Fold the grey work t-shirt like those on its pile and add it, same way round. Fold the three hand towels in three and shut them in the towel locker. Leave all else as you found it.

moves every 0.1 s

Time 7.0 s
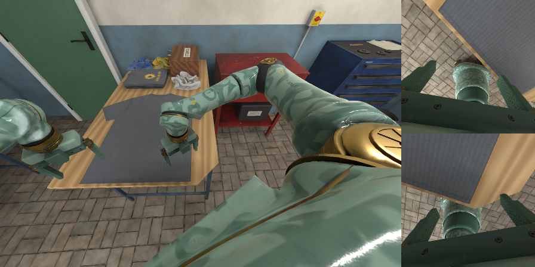C551 R480619318500600500582500557110e546547341 L401602300500600501582500557110e381556230 E465550

B501440551
B502441551
B502444548
B501445547
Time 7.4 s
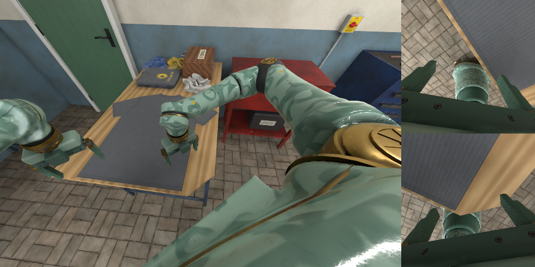C551 R480619318500600500582500557110e546547341 L401602300500600501582500557110e381556230 E465550

B501447545
B501449544
B500451542
B500455539
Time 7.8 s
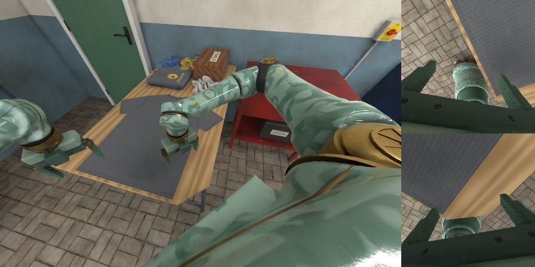C551 R480619318500600500582500557110e546547341 L401602300500600501582500557110e381556230 E465550

B501458536
B500461533
B500464531
R500499499 B500467528
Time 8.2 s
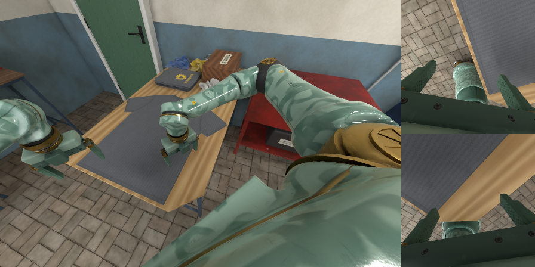C551 R480619318500600500582500557110e546547341 L401602300500600501582500557110e381556230 E465550

B500471525
B500474522
B500478519
B500481516
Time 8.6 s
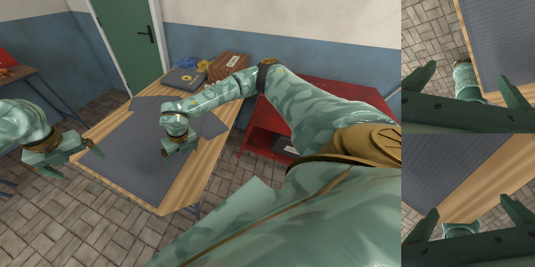C551 R480619318500600500582500557110e546547341 L401602300500600501582500557110e381556230 E465550

B500485513
B500489509
B500493506
hold
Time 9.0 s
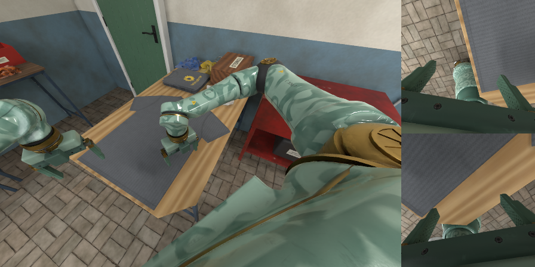C551 R480619318500600500582500557110e546547341 L401602300500600501582500557110e381556230 E465550

B500499501
B500499501
B500498502
B500497502
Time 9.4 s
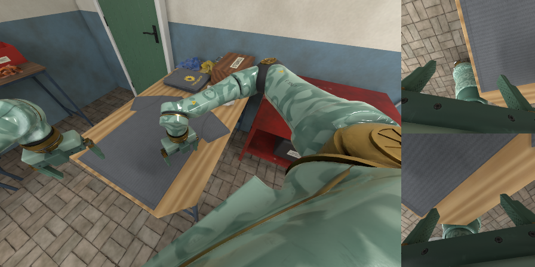C551 R480619318500600500582500557110e547547341 L401602300500600501582500557110e381556230 E465550

B500496503
B500495504
B499494505
B499494506
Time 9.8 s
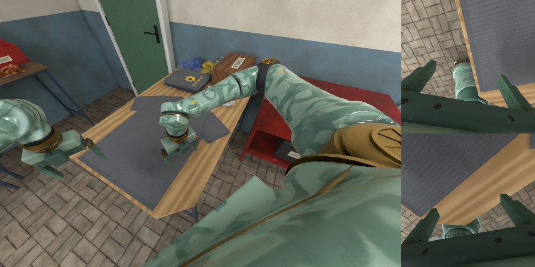C551 R480619318500600500582500557110e547547341 L401602300500600501582500557110e381556230 E465550

B500493506
B500492507
B500491507
B500491508
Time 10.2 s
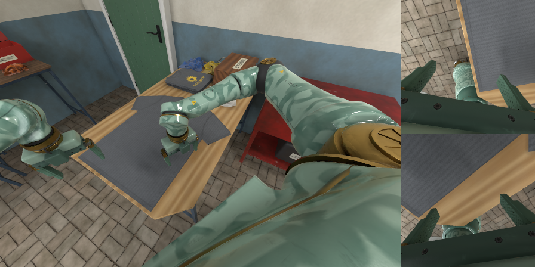C551 R480619318500600500582500557110e547547341 L401602300500600501582500557110e381556230 E465550

B500490508
B500490509
B500490509
B500489509
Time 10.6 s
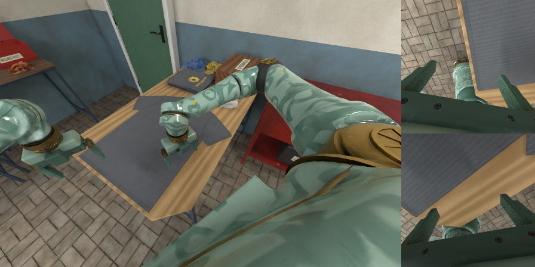C551 R480619318500600500582500557110e546547341 L401602300500600501582500557110e381556230 E465550

B500489509
B500489509
B500489509
B500489510
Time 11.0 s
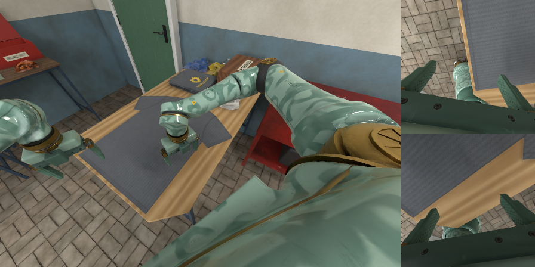C551 R480619318500600500582500557110e546547341 L401602300500600501582500557110e381556230 E465550

B499489510
B499489509
B500490508
B500491508
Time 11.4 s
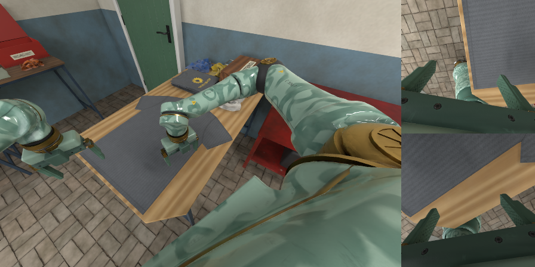C551 R480619318500600500582500557110e546547341 L401602300500600501582500557110e381556230 E465550

B500491508
B500491508
B500492507
B500493506
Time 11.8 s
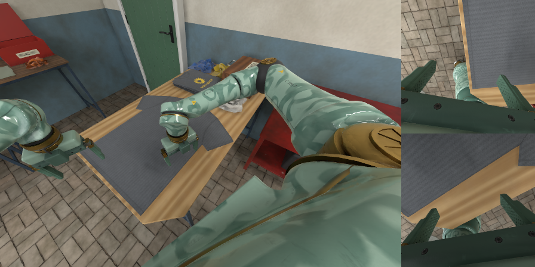C551 R480619318500600500582500557110e546547341 L401602300500600501582500557110e381556230 E465550

B500493506
B500494505
B500495504
B500496504
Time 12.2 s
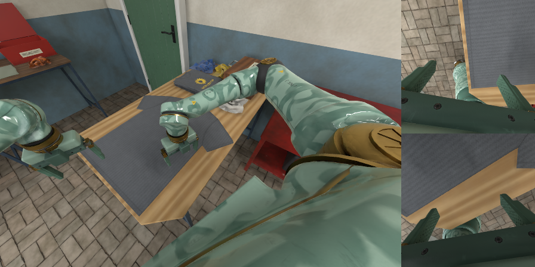C551 R480619318500600500582500557110e546547341 L401602300500600501582500557110e381556230 E465550

B500497503
B500497502
hold
hold
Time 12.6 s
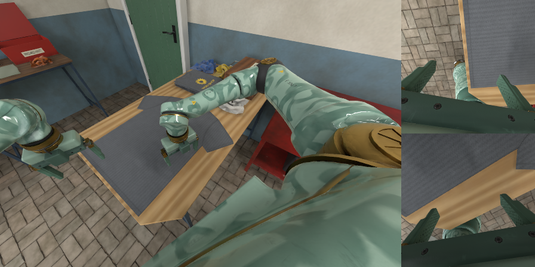C551 R480619318500600500582500557110e546547341 L401602300500600501582500557110e381556230 E465550

hold
hold
hold
hold
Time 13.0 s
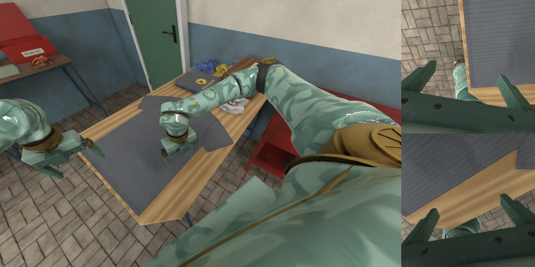C551 R480619318500600500582500557110e547547341 L401602300500600501582500557110e381556230 E465550

hold
hold
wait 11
E512501
E539502
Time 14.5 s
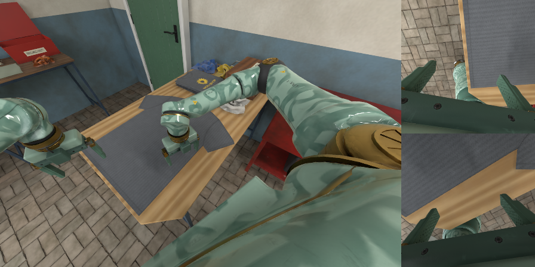C551 R482619318500600500583500555110e549547340 L403602302500600501584500555110e381556233 E466550

E571504
E594506
E599507
E582506
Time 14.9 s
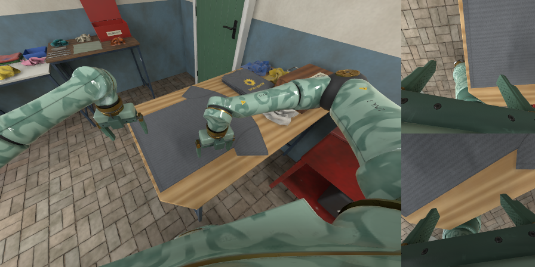C552 R516619318500600500598500521110e586546314 L436602332500600501598500521110e390555275 E488552

hold
hold
hold
hold
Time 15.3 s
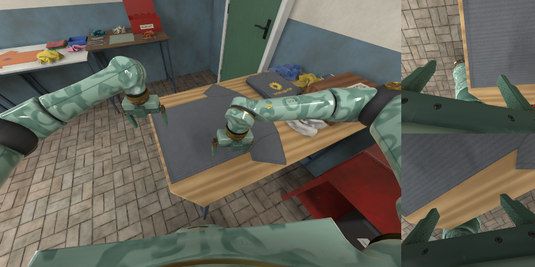C553 R527619315500600500600500509110e596546302 L449602339500600501600500508110e397555288 E495552

hold
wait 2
B500499501
B498493505
B494483512
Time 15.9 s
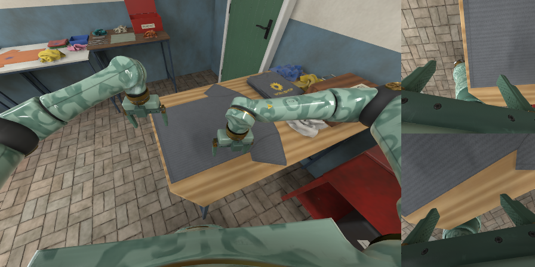C553 R527619315500600500600500509110e596546302 L450602339500600501600499508110e397555289 E495552

B491473519
B489466524
B487460528
B486456531
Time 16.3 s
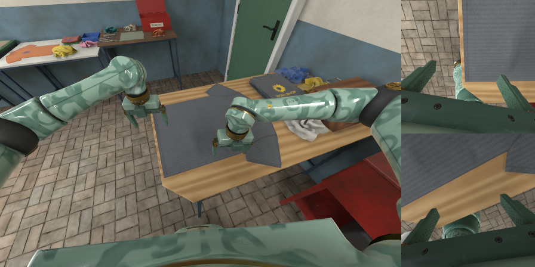C553 R527619315500600500600500509110e595546302 L449602339500600501600500508110e396555290 E495552

B487457530
B487460528
B489466524
B491472520
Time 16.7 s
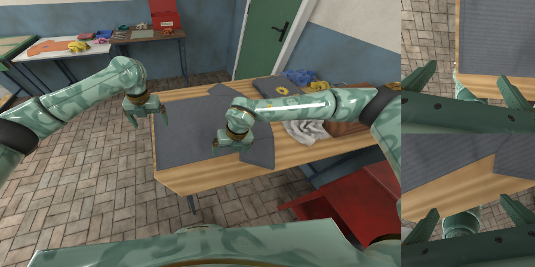C553 R527619316500600500600500509110e595546302 L449602339500600501600500508110e396555290 E495552

B494482513
B498491506
B502489507
B506477515
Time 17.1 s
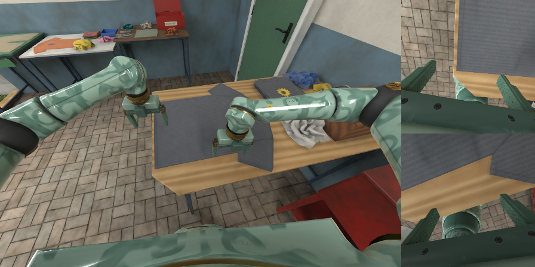C553 R527618315500600500600500509110e597546302 L450602339501600501600499508110e398555289 E495552

B509463524
B512452530
B514446535
B514448535
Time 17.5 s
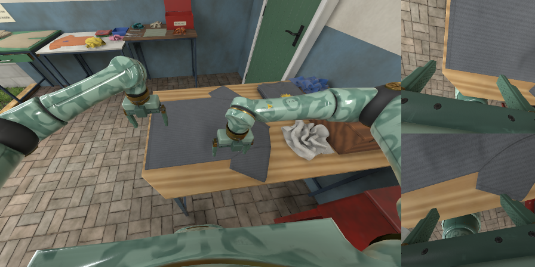C553 R527619315500600500600500509110e594546300 L449602339500600501600500508110e394555289 E495552

B513452532
B509463524
B505476515
hold
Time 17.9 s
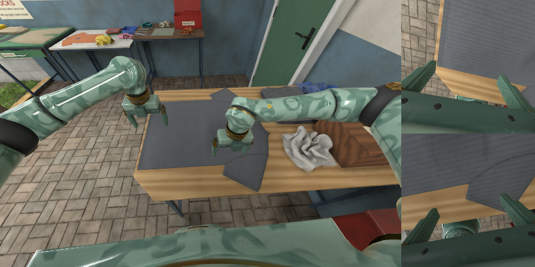C553 R527619315500600500600501509110e595546302 L449602339500600501600500508110e396555288 E495552

hold
hold
hold
hold
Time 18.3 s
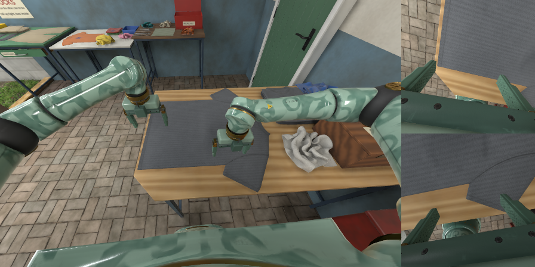C553 R527619315500600500600500509110e596546302 L449602339500600501600500508110e397555288 E495552

hold
hold
hold
hold
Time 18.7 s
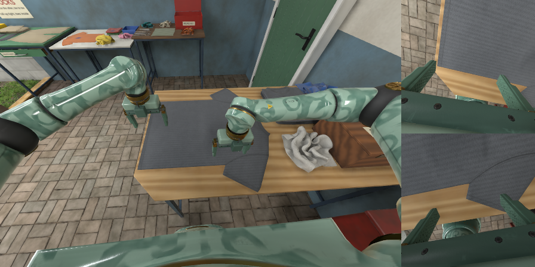C553 R527619315500600500600500509110e596546302 L449602339500600501600500508110e397555288 E495552

R512501491500500500491 L492507488500500500491
R524503484500501500482 L483515477500501500481
R527506480 L481519473
R526508481500501500491 L482520475500500500491
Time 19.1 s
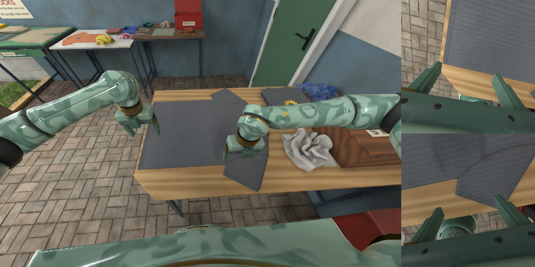C553 R536621309500600500600500508083e604546298 L443608331500600501600500507082e390558283 E495552

R524510484 L484522478
R522511485500501499491 L485523479499501500491
R520513485 L487523481
R519514486500501500491 L489524482500501500490
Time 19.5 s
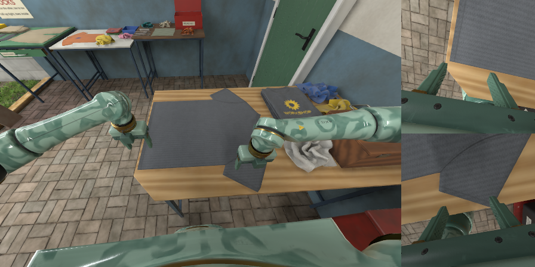C553 R545626303500600500600500507065e612548290 L437618322500600501600500507063e383563274 E495552

R517515487 L490525484
R516515489500501500491 L492525486499501501491
R514516490 L494526488
R511517491500501500497 L495526490500500500494
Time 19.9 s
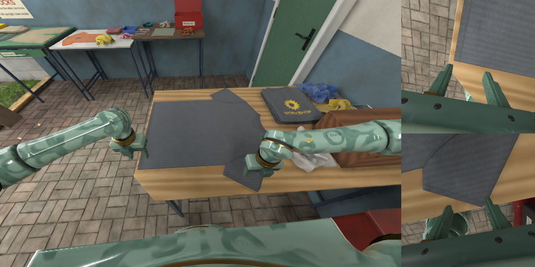C553 R552633298500600500600500506053e617550284 L433630317500600500600500505048e380568268 E495552

R510519491 L497527492
R508521492500500500497 L499528494500500500497
R507524494 L500530495
R506526496 L500529496
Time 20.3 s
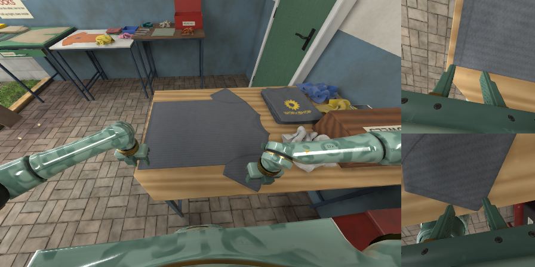C553 R555643295500600500600500505050e618554281 L433642314500600499600500506045e381574264 E495552

R503516497 L500518497
L500506499
R500500500
R500500500
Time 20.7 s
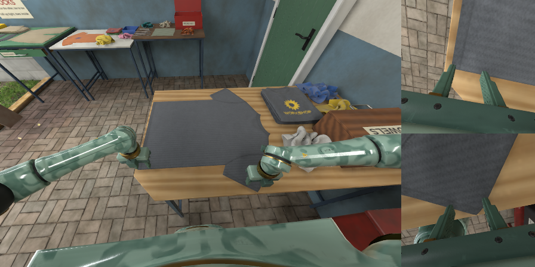C553 R556645294500600500600500506050e618556281 L433645314500600500600500506045e382576264 E495552

hold
hold
R500502500 L501502500
R499505500 L502505501
R499506500 L502506501
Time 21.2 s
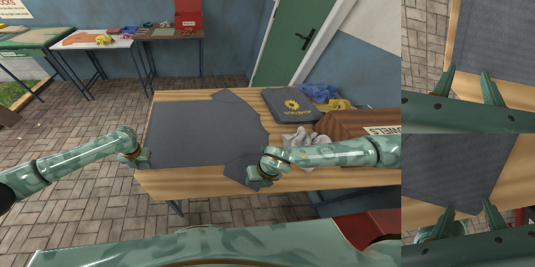C553 R555646294500600500600500506050e618557281 L433646314500600500600500506045e383577264 E495552

R500506500 L501506501e504507498
R500506499 L501506501
R500506499 L502506500
hold
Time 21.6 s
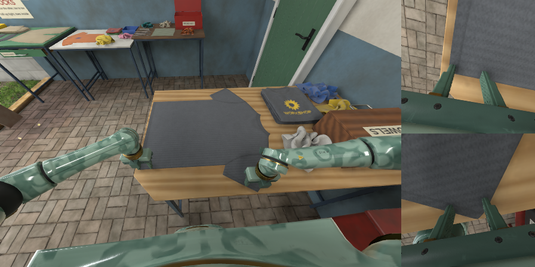C553 R555649294500600500600500506050e617558282 L434649315500600500600500506045e384579263 E495552

R500501500
L500502500
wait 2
R500501500
R500502500
